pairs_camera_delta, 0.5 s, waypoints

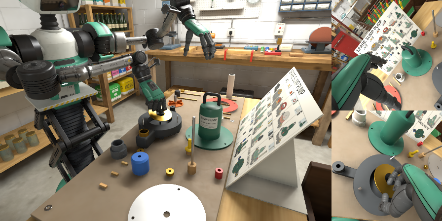R -48 1 802, -13 80 58, 76 46 -46, 12, tips 17 27 106, 18 65 108, 6 44 68, -10 41 60, -21 40 55. L 125 -228 769, 3 90 44, -69 -30 66, 96, tips 15 12 123, 21 -106 124, 4 -106 125, -13 -107 122, -28 -104 102. Base. Camera 1254, -3 -90 -43

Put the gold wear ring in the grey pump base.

R: position x=+0 y=+15 z=+7 rotation rx=-0.2 ry=+0.6 rz=-0.2 grip=-3 thumb thumb_x=+0 thumb_y=+1 thumb_z=-1 index index_x=+1 index_y=-5 index_z=-2 middle middle_x=+0 middle_y=+0 middle_z=+0 ring ring_x=+0 ring_y=+0 ring_z=-1 little little_x=+0 little_y=+0 little_z=+0 | L: position x=+0 y=+0 z=+0
